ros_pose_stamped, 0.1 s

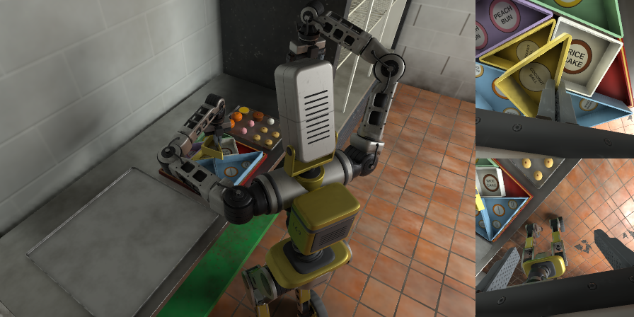R 363 -176 432, 0 0 -100, 0 -100 0, 110. L 491 121 105, 0 0 -100, -11 -99 0, 3. Base. Camera -485 455 1031, 65 -28 -70, -41 -91 -1
right_pose: {position: {x: 0.3629, y: -0.1758, z: 0.4325}, orientation: {x: 1.000, y: 0.000, z: 0.000, w: 0.000}}
right_gripper: {position: 0.1100}
left_pose: {position: {x: 0.4915, y: 0.1206, z: 0.1045}, orientation: {x: -0.999, y: 0.054, z: 0.001, w: 0.001}}
left_gripper: {position: 0.0026}
base: {forward: 0.0000, left: 0.0000, turn_left: 0.000}

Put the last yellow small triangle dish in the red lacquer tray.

right_pose: {position: {x: 0.3630, y: -0.1759, z: 0.4324}, orientation: {x: 1.000, y: 0.000, z: 0.000, w: 0.000}}
left_pose: {position: {x: 0.4905, y: 0.0657, z: 0.1025}, orientation: {x: -0.998, y: -0.069, z: 0.000, w: -0.003}}
left_gripper: {position: 0.0000}
base: {forward: -0.0001, left: 0.0001, turn_left: 0.000}
